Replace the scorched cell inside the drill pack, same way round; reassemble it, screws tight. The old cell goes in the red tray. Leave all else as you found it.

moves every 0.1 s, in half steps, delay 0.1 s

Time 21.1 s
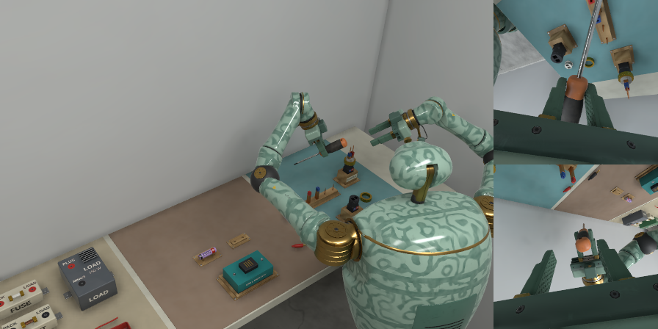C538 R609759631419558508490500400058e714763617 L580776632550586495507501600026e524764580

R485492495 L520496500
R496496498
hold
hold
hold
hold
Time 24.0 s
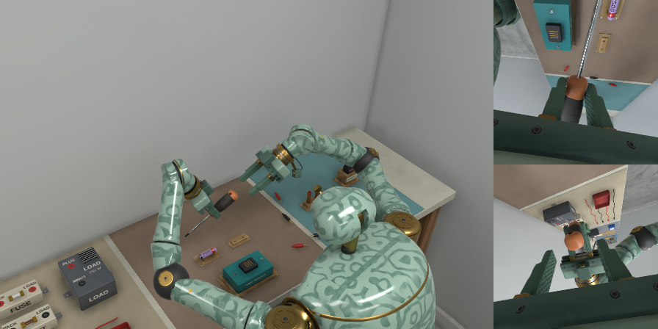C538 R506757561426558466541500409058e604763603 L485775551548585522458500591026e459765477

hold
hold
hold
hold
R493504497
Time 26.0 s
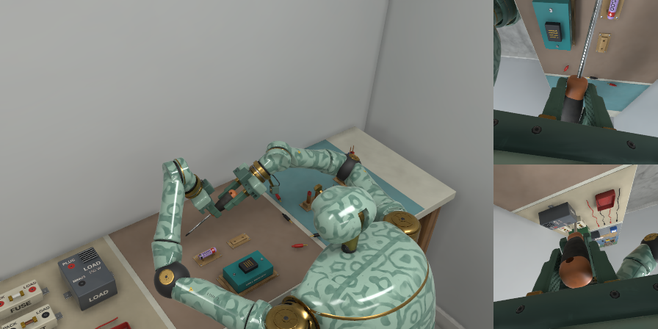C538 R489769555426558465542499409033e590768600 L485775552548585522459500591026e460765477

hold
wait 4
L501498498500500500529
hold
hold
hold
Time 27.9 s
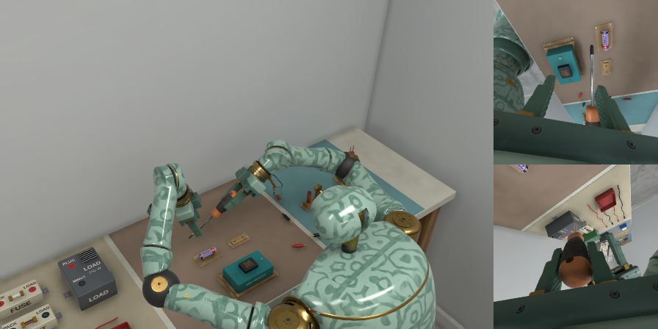C538 R491770553432567469517474405033e587763598 L470780533526596513491489599055e454758460

R512502483461556456500 L461558436503538537500
R512504483461560456500 L463558437503538537500
R510504483464562458500 L463556437503538537500
R510506483466564458500 L463556437503538537500
R510508483470566460500 L463556437503538537500
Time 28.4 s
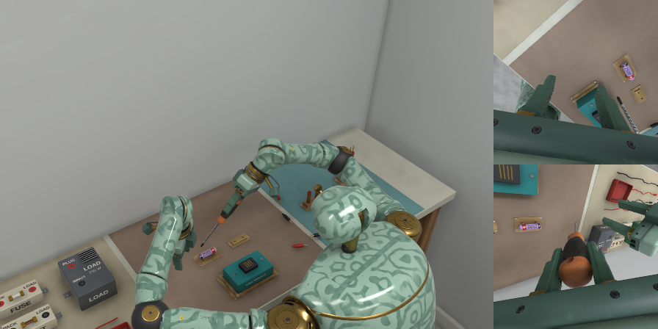C538 R493771548448582477450449430033e579755594 L459796516496599513532489594055e451762440

R508508482472568461500 L462554439503538537500
R506510481475570463500 L466548443503534532500
R506512481479572464500 L471542452503528528500
R506512481483574466500 L480528467502520521500
R506514481484574467500 L491512485502510510500
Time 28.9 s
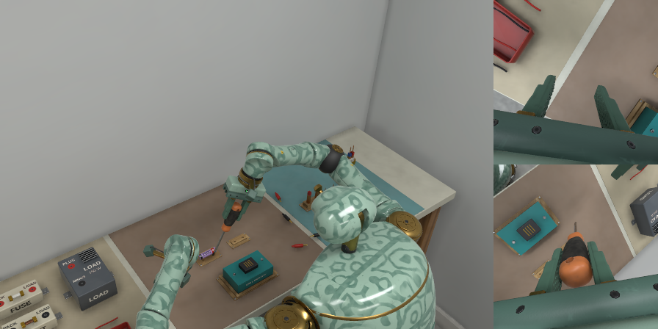C538 R495775543468594486406467492033e570749586 L450809502473594520559500580055e454767420

R506516481487574470500
R505518480492576470500 L500500500
R505518480495576472500
R505520480498576475500 L501498498
R506520483501572478500
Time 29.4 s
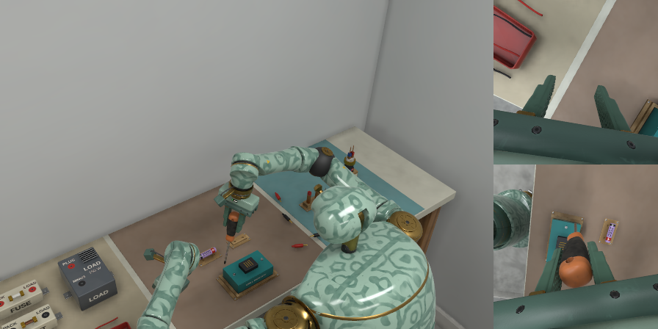C538 R496780538489599495420494560033e561746577 L450809501473594521560500580055e454767419

R506518483505566480500
R504516486505550485500
R504512491501528492500
R503508497499510497500
R502502501500502500500
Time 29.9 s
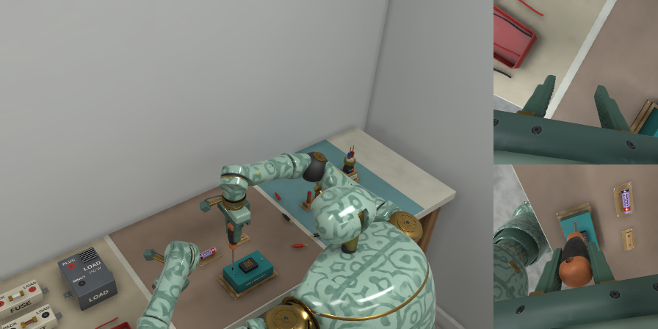C538 R497784535500600500449500586033e557746572 L450809501473594521560500580055e454767419

hold
R501498498
hold
R503502499
R504506500
R504510502
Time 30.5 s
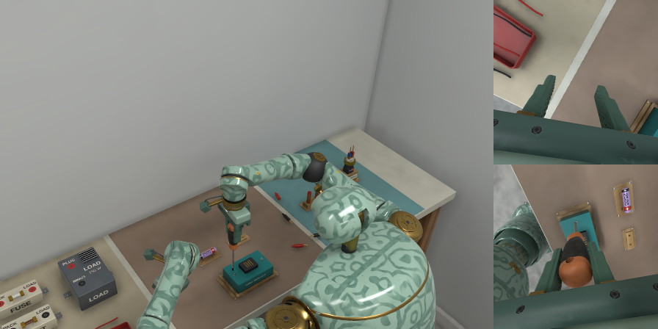C538 R497785535500600500449500586033e557747573 L450809501473594521560500580055e454767419

R505516502
R506518501e500522509
R504516500
R502512501
R500508500
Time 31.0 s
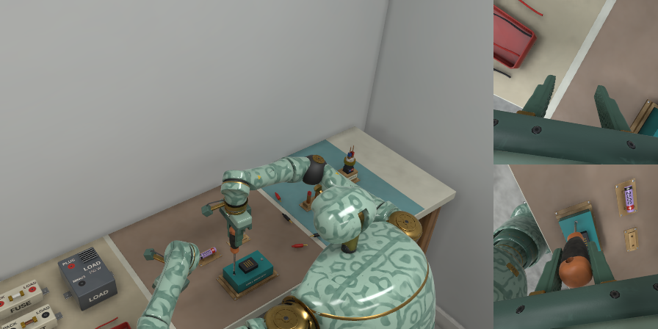C538 R498790536500600500449500586033e557751574 L450809502473594521560500580055e454767419

R501504498
hold
hold
hold
R500504500498452499500
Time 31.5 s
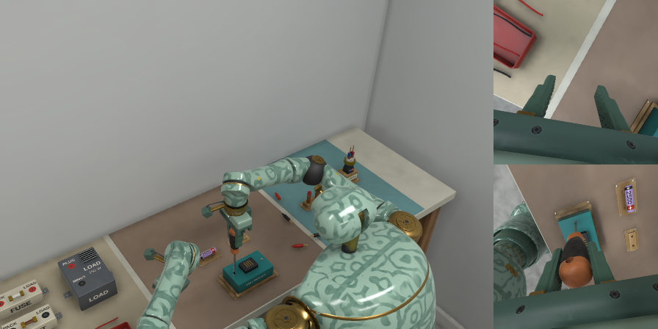C538 R498790536500600501449500586033e557751574 L450809501473594521560500580055e454767419

R500506500498402499500
R501506498500386500500
R499506497500384500500
R498506499501384498500
R499506497501384498500
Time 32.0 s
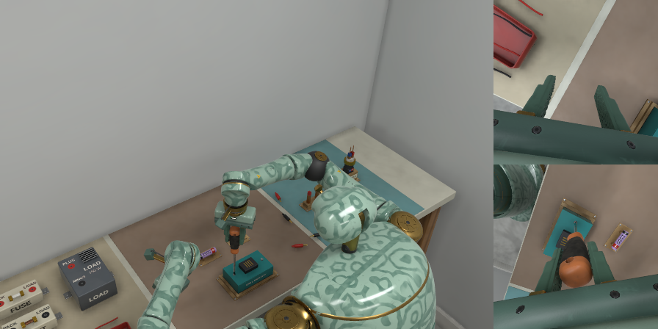C538 R498790536500600500400500502033e558746574 L450809501473594521560500580055e454767419

R501506498500384500500
R501506498500384500500
R501506498500384500500e502498501
R501506498500384500500
R501506498500384500500
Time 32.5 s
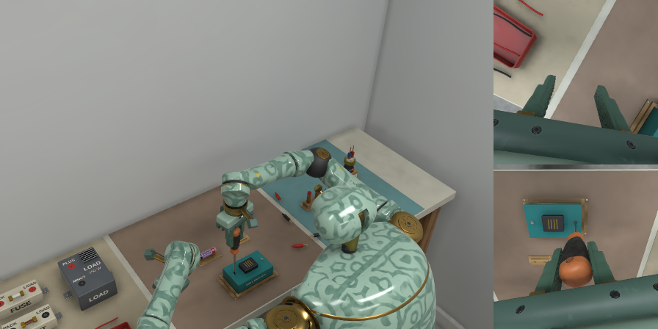C538 R498790535500600500453500412033e559742573 L450809501473594521560500580055e454767419

R501506498498384499500
R501506498498384499500
R501506498498384499500
R501506498500384500500
R501506498498384499500
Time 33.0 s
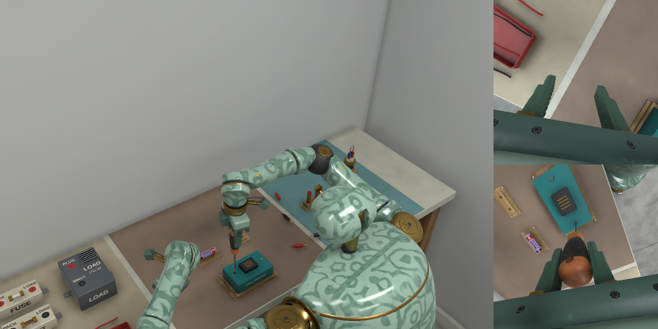C538 R498790535500600501556501417033e560738572 L450809501473594521560500580055e454767419

R500506500498384499500
R503506499498384499500
R503506499498384499500
R501506498498384499500
R501506498499384497500
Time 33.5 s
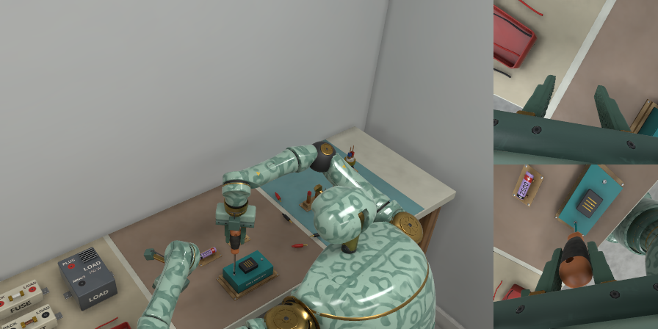C538 R499790536500600500599500512033e561735571 L450809501473594521560500580055e454767419

R501506498501392498500
R503506499498432499500
R502506501498476499500
hold
hold
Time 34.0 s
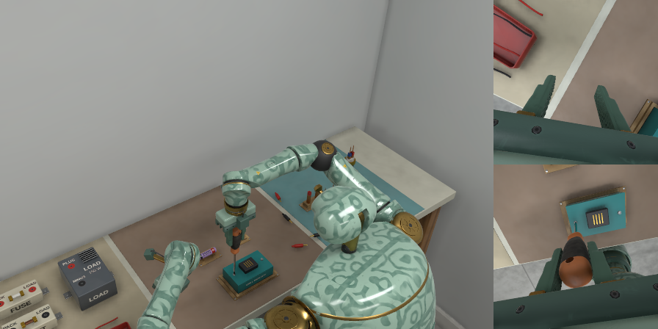C538 R498790536500600500580500560033e562735571 L450809501473594521560500580055e454767419

R501496498501504498500
R501488498500510500500
R503486499500508500500
hold
R501498498
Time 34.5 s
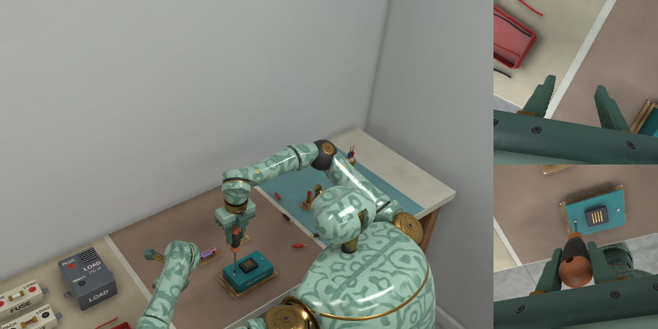C538 R499788536500600500583500556033e562733571 L450809501473594521560500580055e454767419

hold
hold
hold
R500498500500548500500
R501500498500596500500e498512505
R501500498499612502500
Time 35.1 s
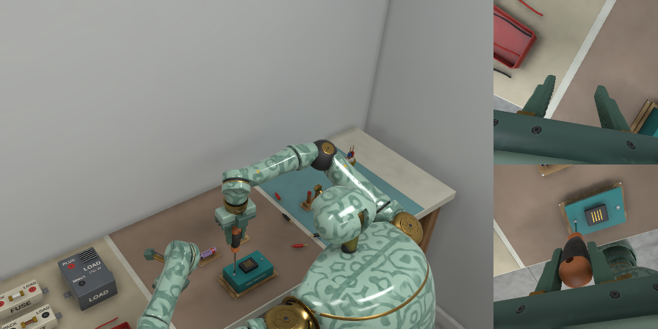C538 R498788536500600500594500533033e561735571 L450809501473594521560500580055e454767419

R501498498499614502500
R501498498500614500500
R499500497500612500500
R499500497500612500500
R500498500500614500500
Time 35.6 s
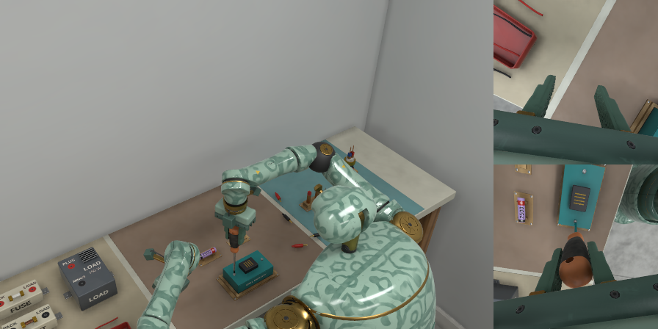C538 R498788535500600500574500432033e561737571 L450809501473594521560500580055e454767419

R500498500502614501500
R500498500502612501500e494516504
R501498498499612502500
R502500501499614502500
R502500501500614500500
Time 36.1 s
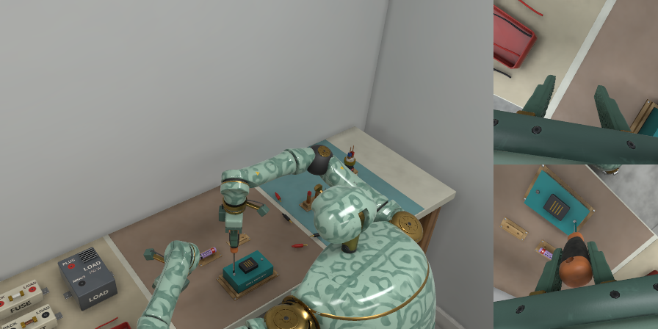C538 R498788535500600500475500403033e560740573 L450809501473594521560500580055e454767419

R500498500500614500500
R500498500500612500500
R502498501500612500500
R502498501500614500500
R503500499500614500500
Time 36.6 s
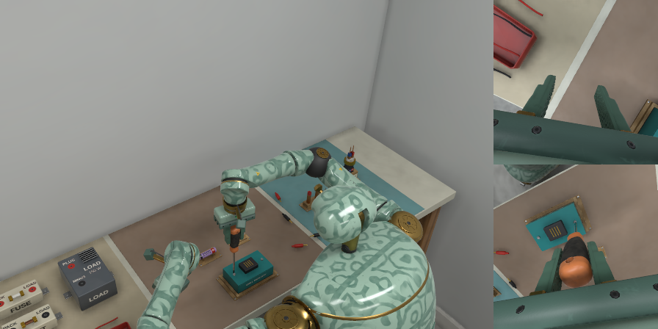C538 R498788536500600500403500477033e559743573 L450809501473594521560500580055e454767419

R501500498500612500500
R502498501500612500500
R502498501499614502500e492522503
R503500499500606500500
R503510499500564500500
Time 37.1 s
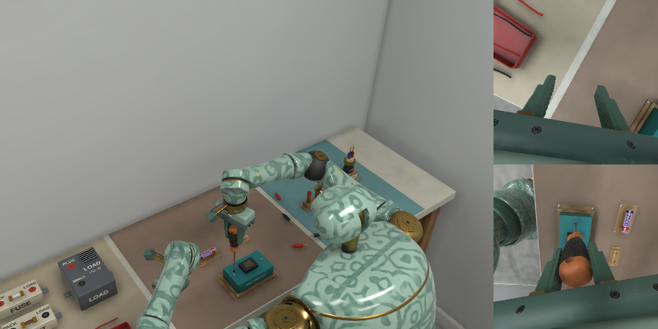C538 R498788536500600500434500575033e557748574 L450809501473594521560500580055e454767419

R501516498500522500500
R500510500
R500506500
hold
hold
R500506500500450500500
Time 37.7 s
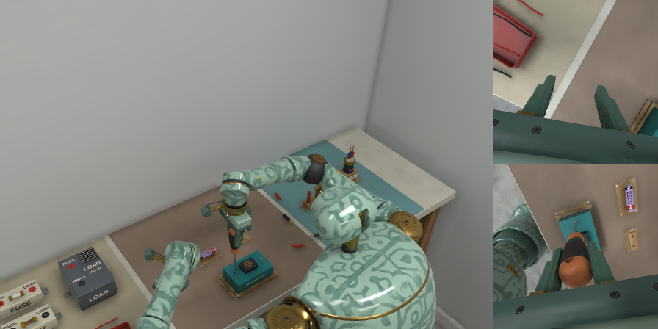C538 R498790536500600500449500586033e557750574 L450809501473594521560500580055e454767419

R500506500500402500500
R500506500500386500500
R500506500500384500500
R500506500500382500500
R500506500502382501500
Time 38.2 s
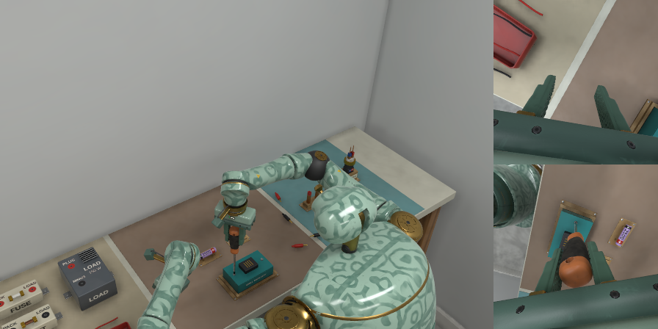C538 R498790536500600500401500514033e559744574 L450809501473594521560500580055e454767419

R500506500502384501500e503492499
R500506500500384500500
R500506500500382500500
R500506500502382501500
R498506499502382501500
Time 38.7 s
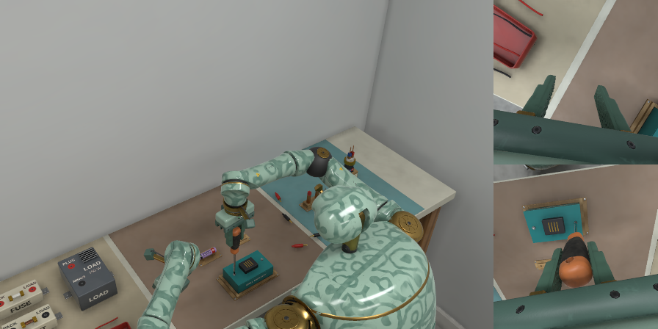C538 R498790536500600500443500418033e560741573 L450809501473594521560500580055e454767419

R498506499500384500500
R500506500500384500500
R500506500499382502500
R500506500499382502500
R500506500500382500500e503502503
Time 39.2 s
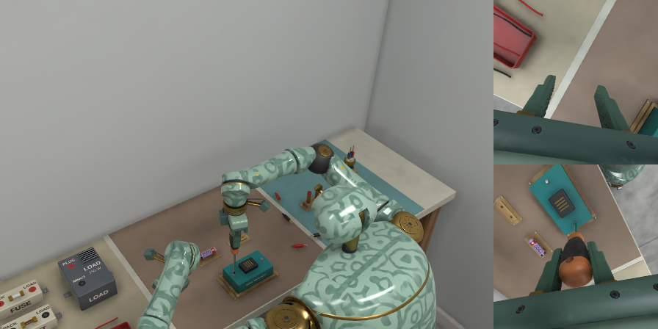C538 R498790536500600500547500411033e561737572 L450809501473594521560500580055e454767419

R498506499500384500500
R500506500500384500500
R500506500498382499500
R500506500498382499500
R500506500500384500500
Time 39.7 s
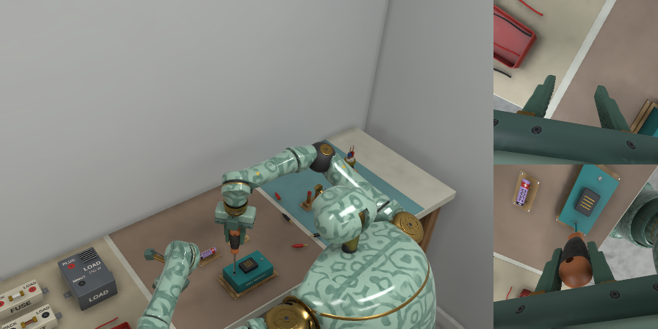C538 R498790536500600500600500501033e561736571 L450809501473594521560500580055e454767419

R500506500500392500500
R500496500500436500500
R500488500500492500500
R501488498500550500500
R501494498500592500500
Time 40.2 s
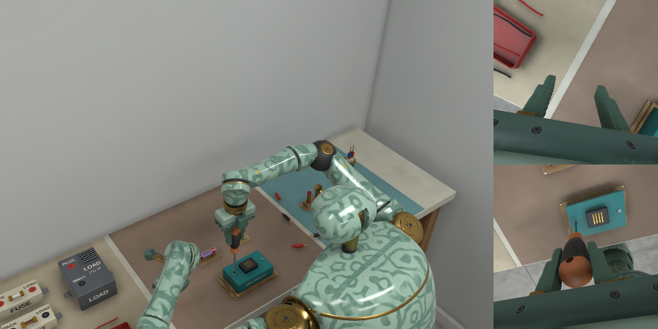C538 R498788536500600500587500550033e562734571 L450809501473594521560500580055e454767419

R501498498500610500500
R500498500499614502500
R502498501499614502500e496510505
R503498499500612500500
R501500498500612500500
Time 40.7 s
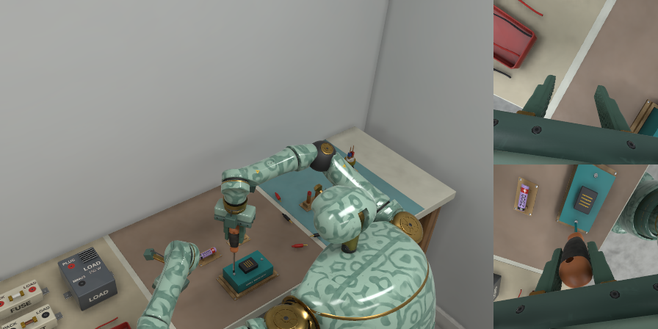C538 R498788536500600500586500450033e561736571 L450809501473594521560500580055e454767419

R501500498500614500500
R501498498500614500500
R500498500502612501500e494516504
R500500500502612501500
R500500500499614502500
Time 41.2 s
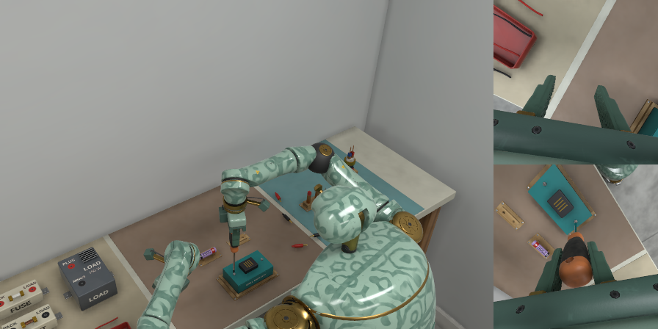C538 R498788536500600500496500400033e560739572 L450809501473594521560500580055e454767419

R501498498499614502500
R503498499500612500500
R503498499500612500500
R500500500500614500500
R500500500500614500500
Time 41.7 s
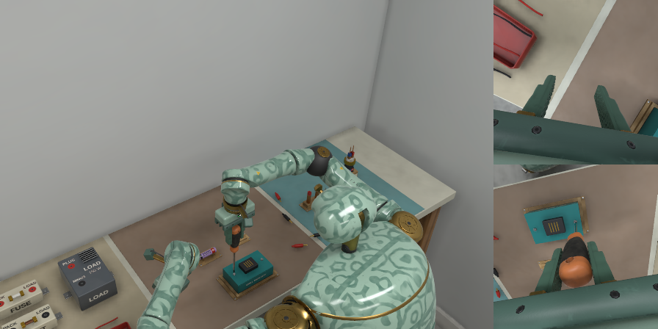C538 R498788536500600500410500456033e559742573 L450809501473594521560500580055e454767419

R500498500500614500500
R502498501500614500500
R503498499500612500500
R503500499500612500500
R501500498499606502500
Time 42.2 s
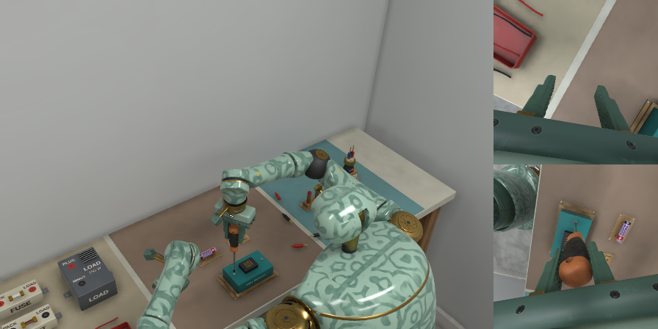C538 R498788536500600500419500559033e558745573 L450809501473594521560500580055e454767419

R502510501500566500500
R502516501500522500500
R501512498
hold
R500506500
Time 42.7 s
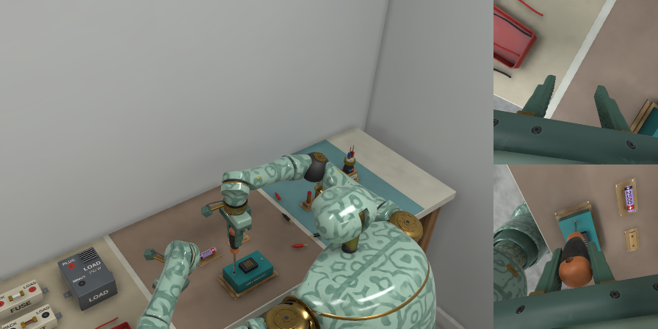C538 R498790536500600500449500586033e558748574 L450809501473594521560500580055e454767419

hold
R500506500500492500500
R500506500500450500500e501504503
R500506500500406500500
R500506500500388500500
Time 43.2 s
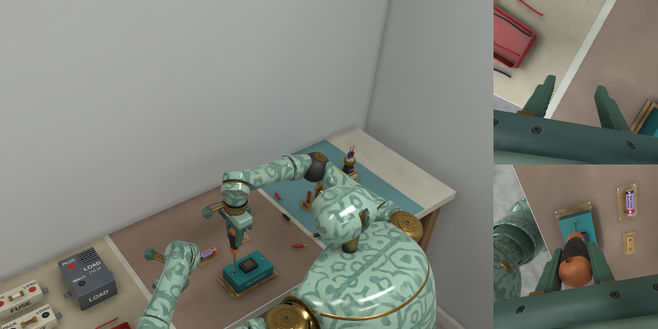C538 R498790536500600500429500571033e558747574 L450809501473594521560500580055e454767419

R500506500500384500500
R498506499501384498500
R498506499503384499500
R501506498502382501500
R500506500500382500500
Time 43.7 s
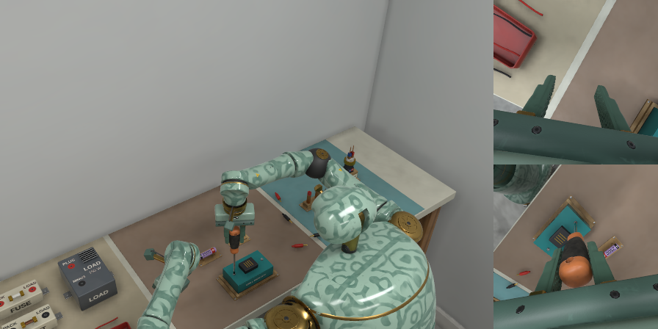C538 R498790536500600500404500471033e559742573 L450809501473594521560500580055e454767419

R500506500500382500500
R500506500500384500500
R500506500500384500500
R500506500500382500500
R501508498500382500500e503502503
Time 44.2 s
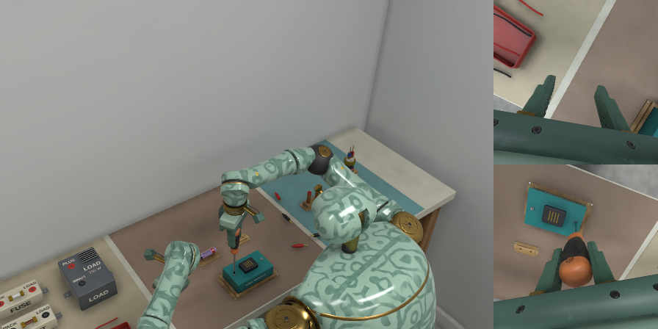C538 R498789536501600500482500402033e560738572 L450809501473594521560500580055e454767419

R501508498499382502500
R500508500500382500500
R500508500498384499500
R500508500498384499500
R500508500500382500500
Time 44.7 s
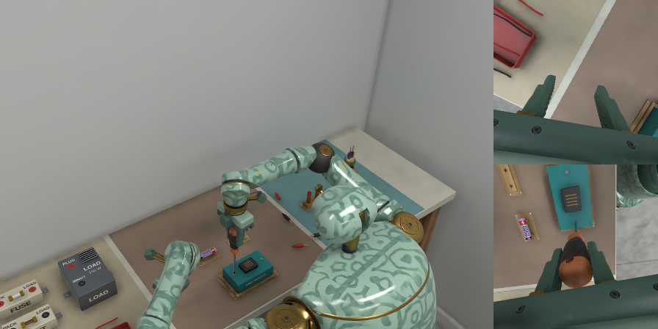C538 R498789536500600500579500439033e561736571 L450809501473594521560500580055e454767419

R500508500500382500500
R500508500498384499500
R500508500498384499500
R500506500500392500500
R500498500500436500500
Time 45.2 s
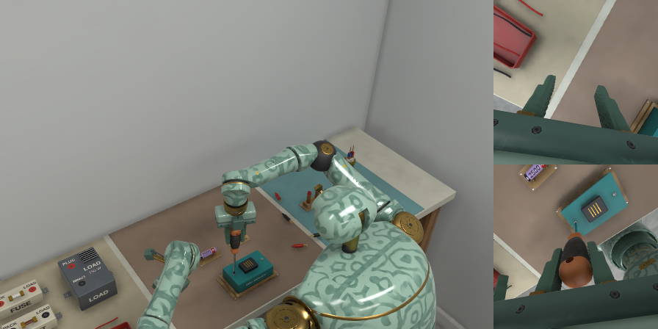C538 R498789536500600500591500542033e562734571 L450809501473594521560500580055e454767419

R500490500500492500500
R500488500500550500500
R501492498500592500500
R501496498500610500500
R501500498499612502500e499510506
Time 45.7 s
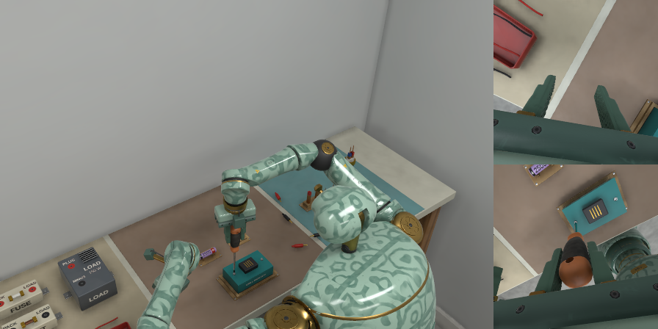C538 R498788536500600500599500512033e561734570 L450809501473594521560500580055e454767419

R503500499499612502500
R503498499500614500500
R501498498500614500500
R499500497500614500500
R500498500500614500500e496514505
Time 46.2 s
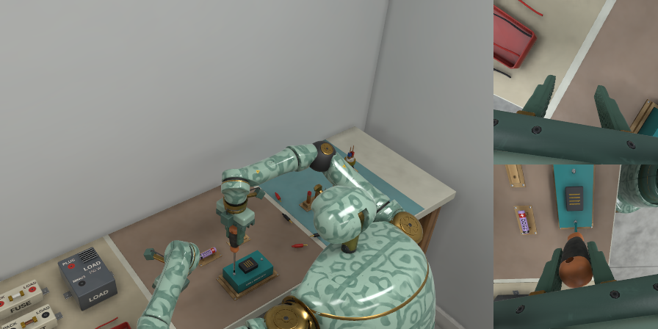C538 R498788536500600500557500418033e561736571 L450809501473594521560500580055e454767419

R500498500502612501500
R500500500502612501500
R501500498500614500500
R501498498499614502500
R502498501499612502500
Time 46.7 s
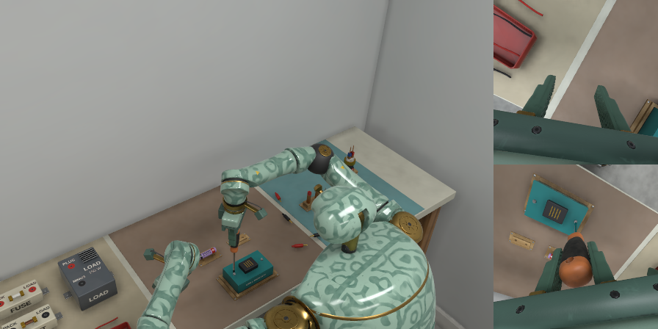C538 R498788536500600500454500411033e560739572 L450809501473594521560500580055e454767419

R502498501500612500500
R500500500500614500500
R501500498500614500500
R503498499500614500500e494520504
R502498501500612500500
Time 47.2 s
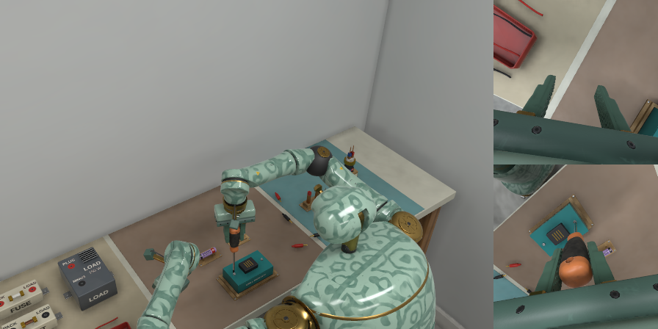C538 R498788536500600500400500499033e559742573 L450809501473594521560500580055e454767419

R502500501500612500500
R503498499500614500500
R503500499500606500500
R500508500500564500500
R500518500500522500500
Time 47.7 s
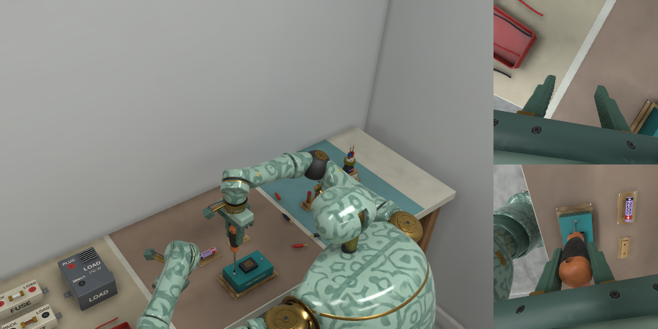C538 R498788536500600500445500584033e558747574 L450809501473594521560500580055e454767419

hold
R503506499
hold
hold
R500508500500450500500
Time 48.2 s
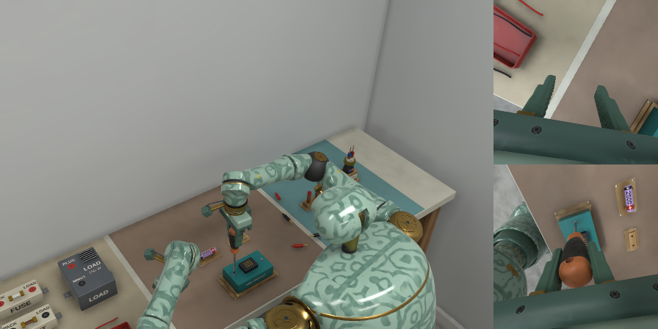C538 R498789536500600500449500586033e558747574 L450809501473594521560500580055e454767419

R500506500500402500500
R500506500501386498500
R498506499501384498500
R498508499501382498500
R500508500500382500500
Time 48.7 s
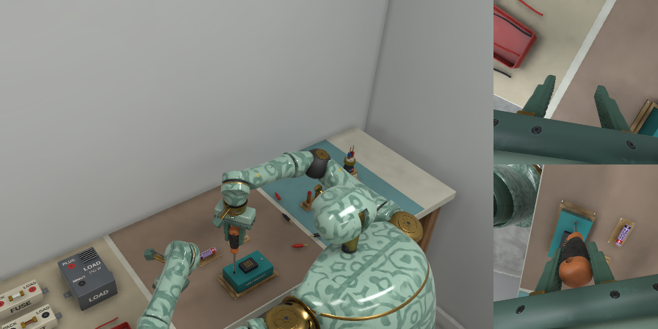C538 R498789536500600500401500514033e559742573 L450809501473594521560500580055e454767419

R501508498500384500500
R501508498500384500500
R501508498500382500500
R500508500500382500500e501500503
R500508500500382500500
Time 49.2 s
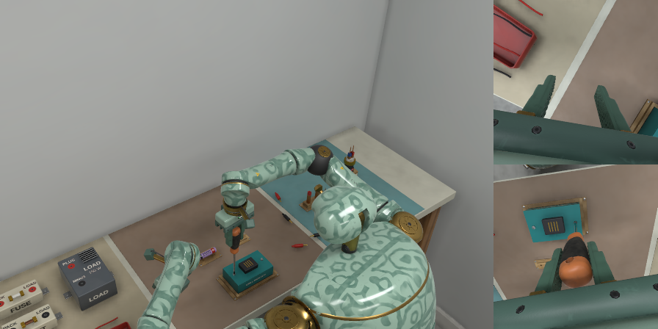C538 R498789535500600500443500418033e560739572 L450809501473594521560500580055e454767419

R500508500500384500500
R500508500500384500500
R500508500500382500500
R500508500498382499500
R500508500498384499500
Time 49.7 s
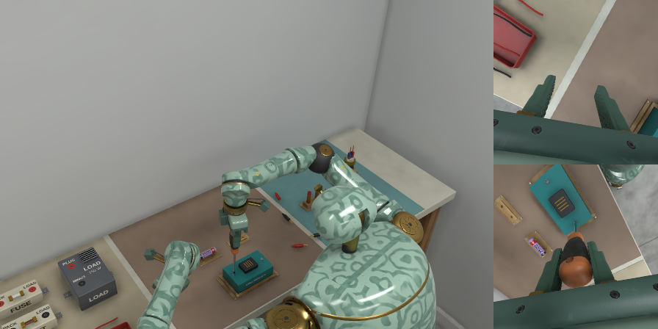C538 R498789535500600500547500412033e561736571 L450809501473594521560500580055e454767419

R502508501500384500500
R502508501500382500500
R500508500498382499500
R500508500499382497500
R500508500500384500500
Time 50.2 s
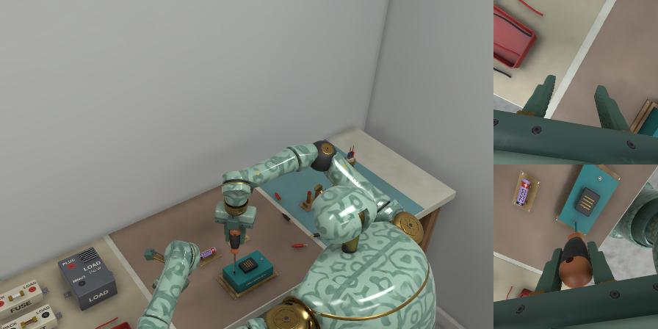C538 R498789536500600500600500501033e561734571 L450809501473594521560500580055e454767419

R500506500500392500500
R500498500498436499500
R500490500498492499500
R501488498500550500500
R503492499500594500500e497508503
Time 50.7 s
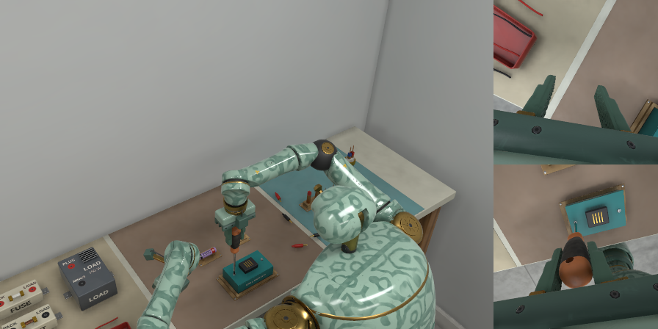C538 R498788536500600500587500550033e562733570 L450809502473594521560500580055e454767419

R501498498500610500500e500508504
R500500500500612500500
R501498498500612500500
R501498498501614503500
R501498498502614501500
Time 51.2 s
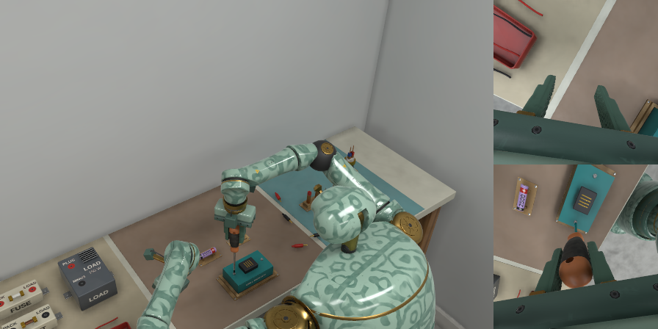C538 R498788536500600500587500450033e561734571 L450809501473594521560500580055e454767419

R501498498500614500500e496514505
R500500500499614502500
R500500500500612500500
R500498500500612500500
R501498498500614500500
